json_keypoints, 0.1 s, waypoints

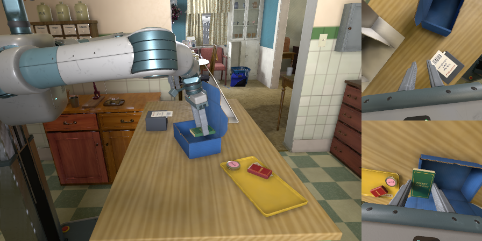R 671 -125 124, 21 2 -98, -10 100 0, 59. L 640 258 206, 14 -21 -97, -82 -58 0, 30. Base. Camera 408 -941 523, 19 90 -39, 97 -22 -3
{"right": {"points": [646.2, -126.9, 241.3, 675.1, -163.6, 124.0, 667.3, -85.5, 123.8]}, "left": {"points": [622.3, 283.2, 322.5, 619.2, 243.5, 206.6, 659.8, 272.4, 206.4]}, "base": [0.0, 0.0, 0.000]}

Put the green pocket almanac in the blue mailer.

{"right": {"points": [641.1, 0.9, 236.5, 667.2, -36.2, 119.0, 664.0, 40.2, 119.0]}, "left": {"points": [621.2, 283.3, 322.6, 619.3, 243.2, 206.8, 659.6, 272.6, 206.7]}, "base": [-0.6, -0.6, 0.000]}
